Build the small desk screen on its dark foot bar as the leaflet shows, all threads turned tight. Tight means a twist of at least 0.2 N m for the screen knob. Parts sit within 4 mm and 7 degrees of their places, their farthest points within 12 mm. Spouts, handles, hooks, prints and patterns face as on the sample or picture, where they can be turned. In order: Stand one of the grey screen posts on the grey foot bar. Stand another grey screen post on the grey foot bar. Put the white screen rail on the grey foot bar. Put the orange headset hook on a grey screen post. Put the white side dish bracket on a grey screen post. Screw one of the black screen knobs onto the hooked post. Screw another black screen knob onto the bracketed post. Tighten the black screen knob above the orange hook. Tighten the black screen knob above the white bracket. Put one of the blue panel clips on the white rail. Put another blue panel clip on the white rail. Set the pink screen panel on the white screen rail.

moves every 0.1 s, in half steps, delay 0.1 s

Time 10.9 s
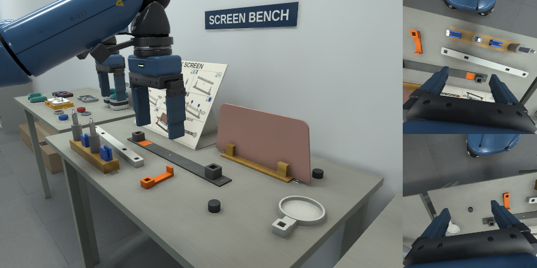C519 R477539375500600500432500574094e408505342 L426545475500600500432500574094e357493436

hold
B501499501
B505496505
R500500500 L500500500 B510492509
B515489514
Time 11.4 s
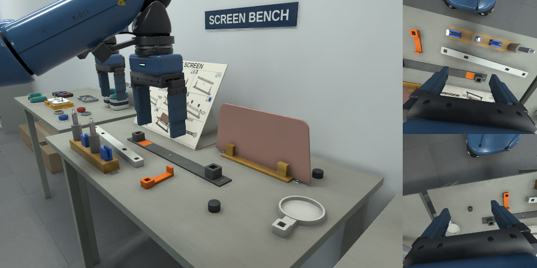C519 R478539377500600500432500573094e409505342 L426544476500600500432500573094e358493436

B519486518
B523482522
B527479524
B529478527
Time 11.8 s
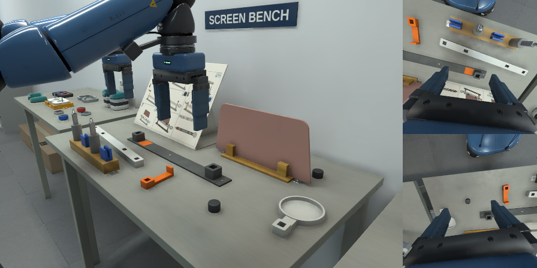C519 R488539386500600500427500569094e420505347 L431545483500600500427500569094e364493438

B531477530
B533476531
B534475532
B534475532
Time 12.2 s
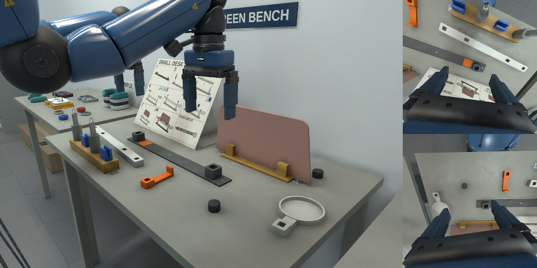C519 R502539402500600500421500562094e438505357 L437545493500600500421500562094e374493442

B533475531
B532476530
B529478528
B527480526
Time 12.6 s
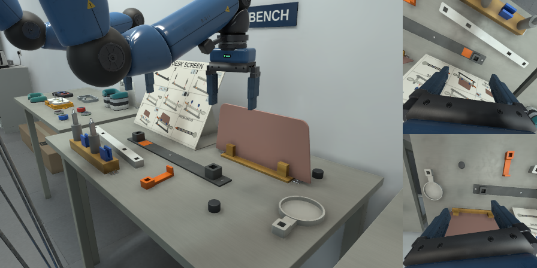C519 R516539420500600500416500554094e456505369 L442545504500600500416500554094e384493448

B523482522
B520485519
B515488515
B511492511
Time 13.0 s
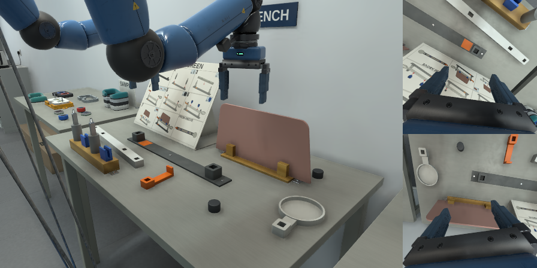C519 R524539433500600500412500548094e468505379 L444545512500600500412500548094e391493452

B506495506
hold
hold
hold
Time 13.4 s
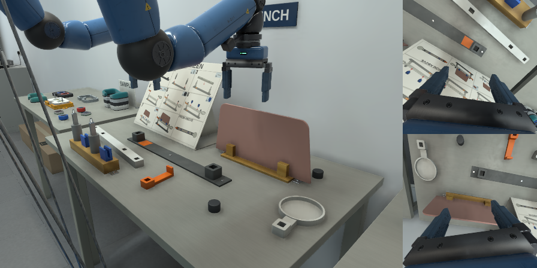C519 R525539436500600500412500547094e472505382 L445545514500600500412500547094e393493454

hold
hold
hold
R480502506500500500463 L484502498500500500463
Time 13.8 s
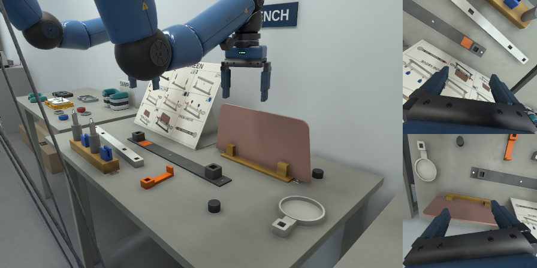C519 R525539436500600500412500547094e471505382 L444545514500600500412500547094e392493453

R454504511 L461502494
R424506516 L431502490
R403508523 L410502487
R392510525 L402506485
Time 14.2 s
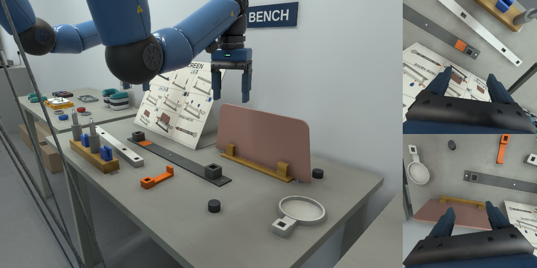C519 R513541439500600500412500547064e467506380 L434545512500600500412500547074e387497450

R392512525 L403506487
R395514525 L403506487
R396512527 L403506487
R396512527 L403506487
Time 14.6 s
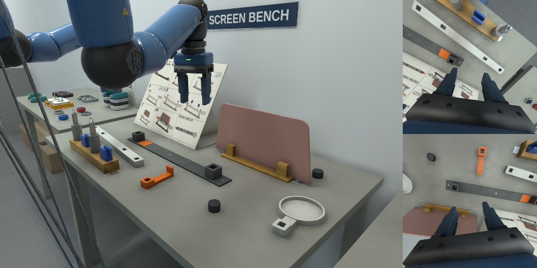C519 R489543445501600500412501547057e459507375 L412547509501600500412500547057e375503442

R395512525 L403506487
R393512526 L403506487
R391512527 L403508487
R391512527 L406510487
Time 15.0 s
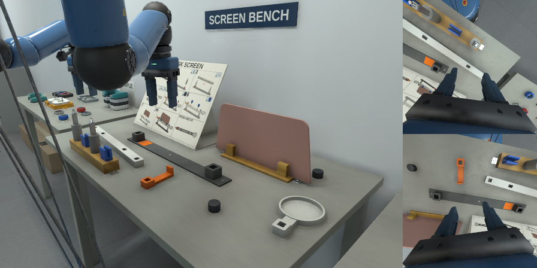C519 R466546450501600500412501547057e457508374 L390548506501600500412500547057e366506433

R394512528 L416512488
R394512528 L440516491
R394512528 L463518495
R394512528 L484512498
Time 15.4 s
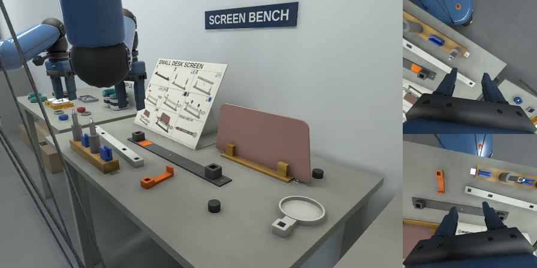C519 R442549456501600500412501547057e454507378 L374551504501600500412501547057e362507427

R394512528501502502500
R396514527 L500500500
R404516524
R429518520
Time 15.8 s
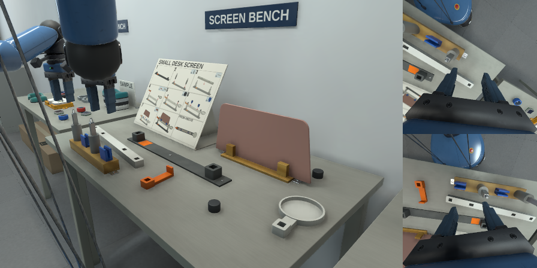C519 R419552462501600500412501548057e448505387 L373552504500600500412500547057e361507426

R457520514
R480512506
R494502502
hold
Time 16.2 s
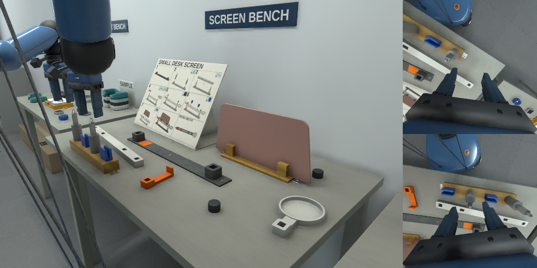C519 R411556464500600500412500548057e443503391 L373552504500600500412500547057e361507426

hold
R500514500
R498532501
R500550500
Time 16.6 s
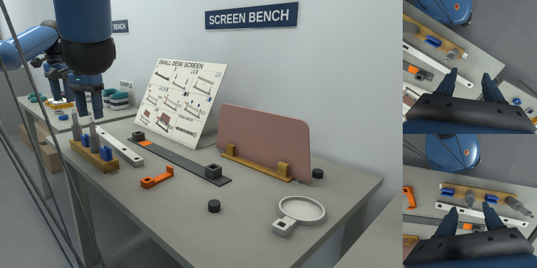C519 R411558464500600500412500548057e444503391 L373552504500600500412500547057e361507426

R500560500
R499564498
R499560498
R499548498
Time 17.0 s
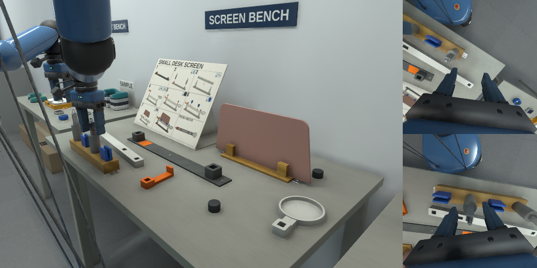C519 R411571464500600500412500548057e443503391 L373552504500600500412500547057e361507426

R500532500
R500514500
R500502500
hold
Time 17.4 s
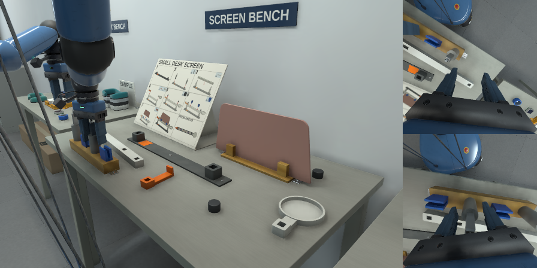C519 R411577464500600500412500548057e443503392 L373552504500600500412500547057e361507426

hold
R500500500498500501460
R500500500498500501460
R500498500500500500460
hold
R499500498500500500460
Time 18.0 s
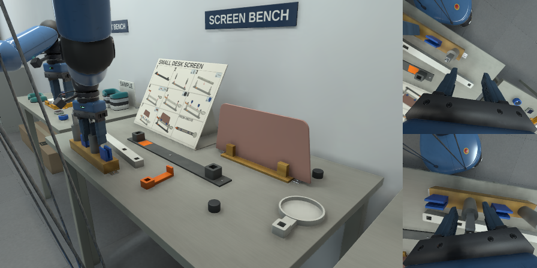C519 R411577464500600500412500548052e443503393 L373552504500600500412500547057e361507426

R500500500500500500463
hold
R500500500
R500496500 L506500494
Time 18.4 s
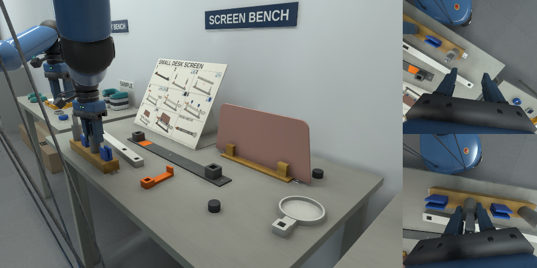C519 R411577464500600500412500548032e443503393 L373552504500600500412500547057e361507426

R500486500 L516504485
R500470500 L533508469
R500456500 L551512453
R523452495 L549530454500502500500
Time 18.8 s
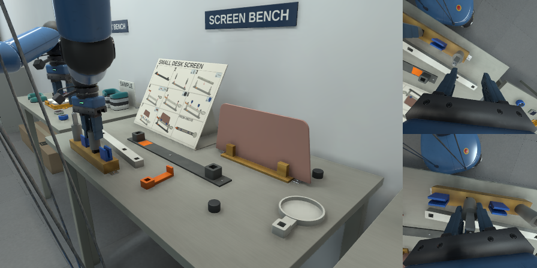C519 R411573464500600500412500548032e443503392 L378554499500600500412500547057e361508423

R564462489 L533558467
R596478486 L517578482
R607492485 L507582496
R610498481 L502570499
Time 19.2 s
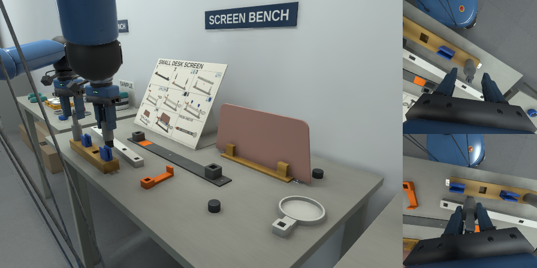C519 R426566462499600500412499548032e448505386 L385567493500600500412500548057e360508417

R608500480 L500550500
R608500475 L500530500
R606500469
R604500466 L499500498
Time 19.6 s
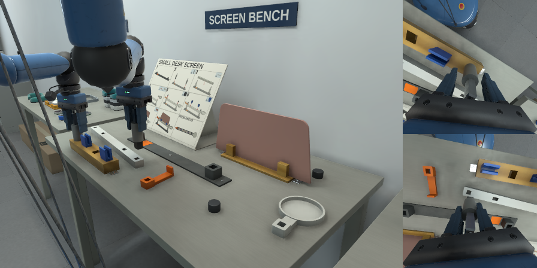C519 R450566457499600500412499548032e454507378 L385577493500600500412500548057e361508418

R605500463
R603500460
R600500456
R600500452
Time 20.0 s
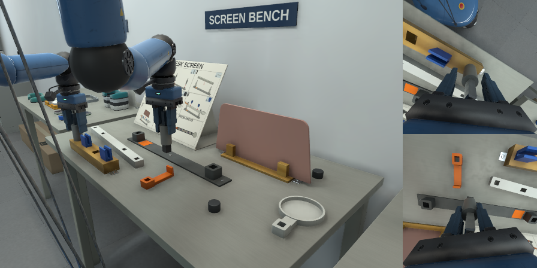C519 R472566448499600500412499548032e456508371 L385577493500600500412500548057e360508417

R598500449
R594502446
R592504447
R578510454
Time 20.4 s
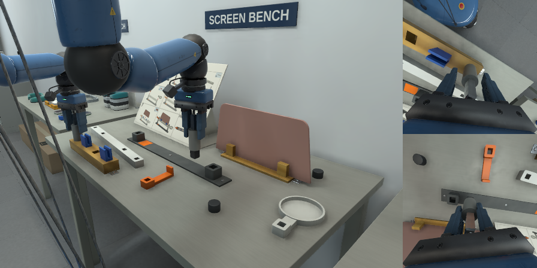C519 R493566437499600500412499548032e456508367 L385577493500600500412500548057e360508417

R551516469
R528514484
R511506495
hold
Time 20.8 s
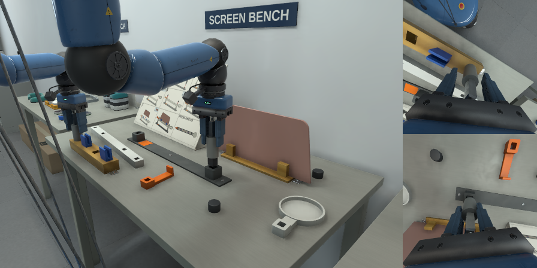C519 R503569431500600500412500548032e456508366 L385577493500600500412500548057e360508417

hold
R500512500
R502524499
R502528499
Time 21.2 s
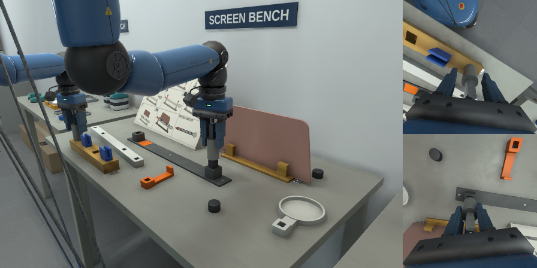C519 R503571431500600499412500548032e456508367 L385577493500600500412500548057e360508417

R500528500
R500522500
R500514500
R500506500
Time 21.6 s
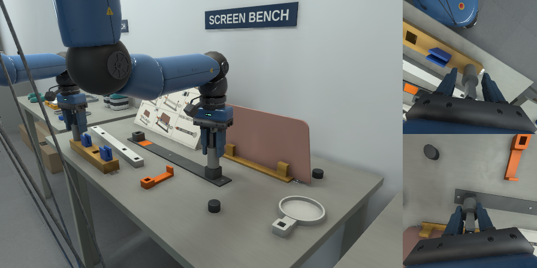C519 R504576431500600500412500548032e456508367 L385577493500600500412500548057e360508417

hold
hold
R500502500500500500521 L501500502500500500460
L501500502500500500460
L500500500500500500460
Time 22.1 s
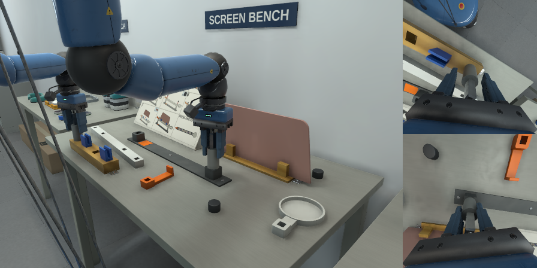C519 R504577431500600500412500548032e456508367 L385577493500600500412500548057e361508417

hold
hold
L500498500500500500460
L500498500500500500467
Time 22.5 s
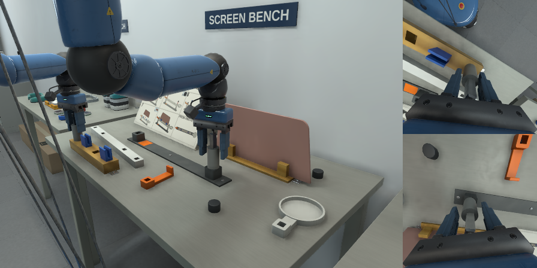C519 R504577431500600500412500548053e457508367 L385577493500600500412500548033e360508417

hold
R500496500 L500498500
R499480498 L500490500
R499460491 L500478500
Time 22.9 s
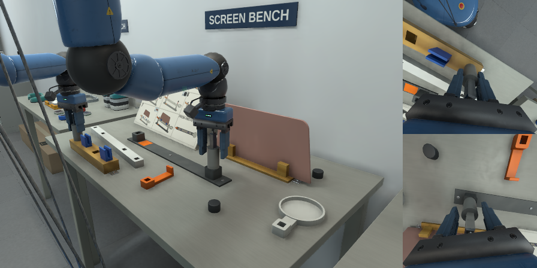C519 R504576431500600500412500548053e456508367 L385577493500600500412500548032e361508417

R496450464500498500500 L499462498
R496454431500500500500 L504450500
R508480409500510500500 L534456509
R525506403500522500500 L567468519
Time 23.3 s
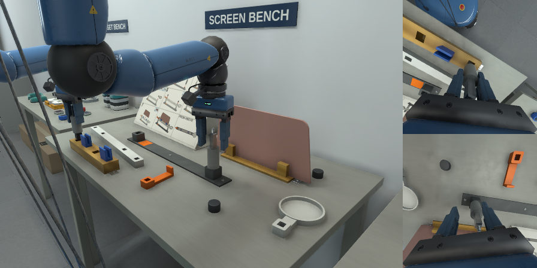C519 R503566420500600500413500549053e452508361 L386568493500600500412500548032e360508417

R540524407498530501500 L586484523
R553532416498534501500 L593494526
R561534418499530498500 L592500528
R563530416499522498500 L592500528
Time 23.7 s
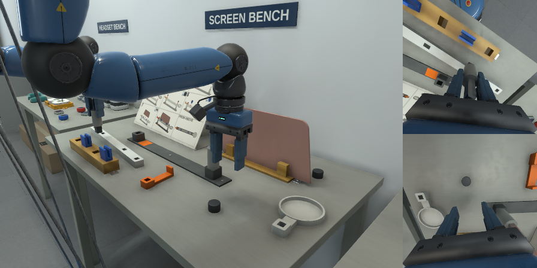C519 R513572401499600500426499567053e445507359 L405565498499600500412500548032e366507427

R563530416499514498500 L590498525
R563534416499510498500 L589496523
R560540420497508499500 L583500522
R554544429497506499500 L577506519
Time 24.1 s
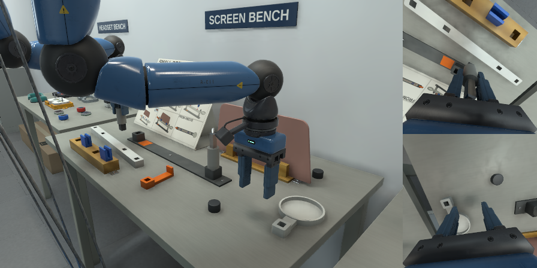C519 R526579383499600501433499574053e449508364 L425565504500600500412500548032e376504439

R539542451 L556512516
R524534470499502498500 L533514510
R510518486 L511508502
hold
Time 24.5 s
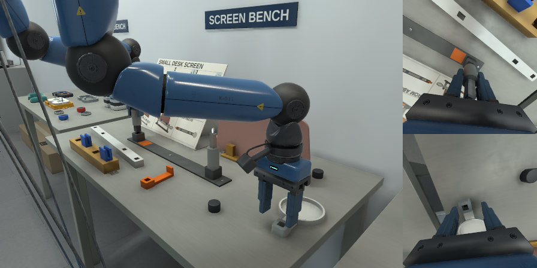C519 R534587373500600500435500576053e456508365 L436568507500600500412500548032e385499446

hold
R500498500500500500500
hold
hold
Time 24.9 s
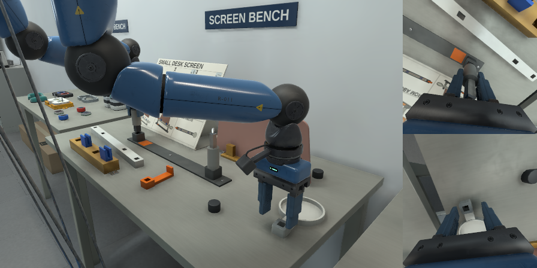C519 R534587373500600500435500576053e457508365 L435568507500600500412500548032e385499446

L501512502
L501526502
L498532501
L500530500
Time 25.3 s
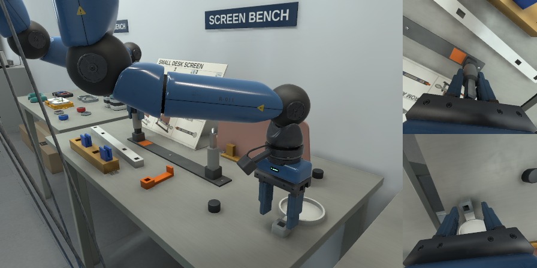C519 R534587373500600500435500576053e457508365 L436572507500600500412500548032e385499447

L500522500
L500514500
hold
hold
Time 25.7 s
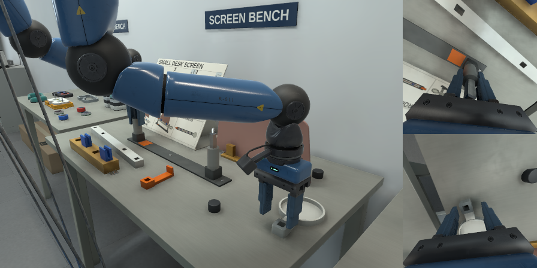C519 R534587373500600500435500576053e457508365 L436577507500600500412500548032e386498448

L500502500500500500523
R500500500
hold
hold
hold
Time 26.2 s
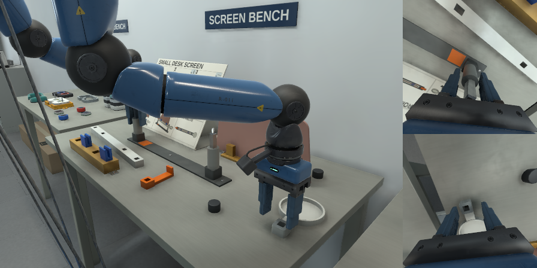C519 R534587373500600500435500576053e457508365 L436577507500600500412500548052e386498448

hold
L499496498
L498484497500496500500
L497472492500490500500
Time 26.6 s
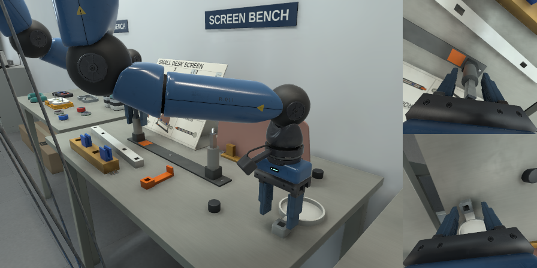C519 R534587373500600500435500576053e457508365 L435576507500600500412500547055e386498448

L490480473500468500500
L479498449500446500500
L467512442500436500500
L458520451500434500500
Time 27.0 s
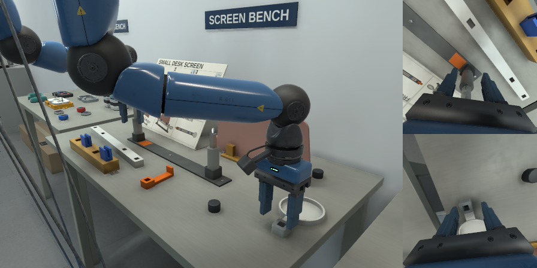C519 R534587373500600500435500576053e457508365 L432574500500600500402500520055e382502441

L447524470500432500500
L439526490500432500500
L442532502498436501500
L452536507498440501500
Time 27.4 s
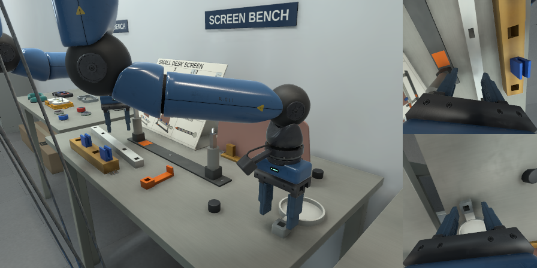C519 R534587373500600500435500576053e457508365 L420579494500600500405500469055e373506432

R500500500 L470534505500454500500
L486528504502470499500
L496514500501484502500
hold
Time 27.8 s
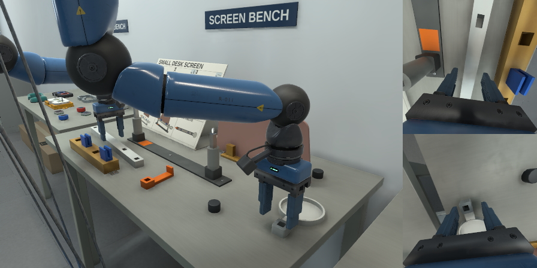C519 R534587373500600500435500576053e457508365 L414586495500600500419500441055e371506432

hold
L500500500
L500502500
L500514500
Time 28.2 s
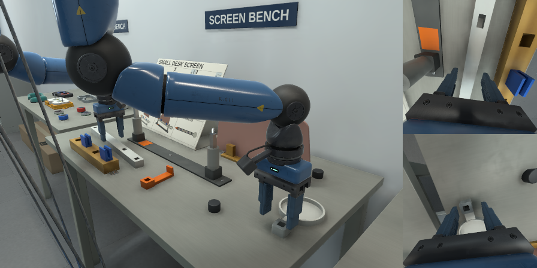C519 R534587373500600500435500576053e457508365 L415586495499600500420499440055e371506432

L501528502
L500532500
L500526500
L500514500
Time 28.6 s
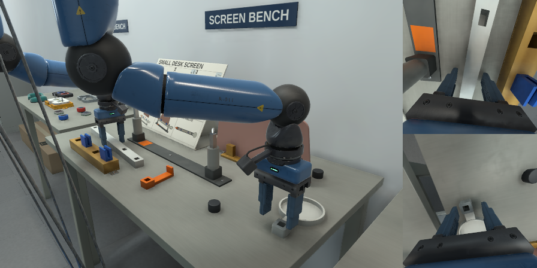C519 R534587373500600500435500576053e457508365 L415592495499600500420499440055e372505434

hold
L500500500
hold
L500500500499500498460
L500500500499500498460
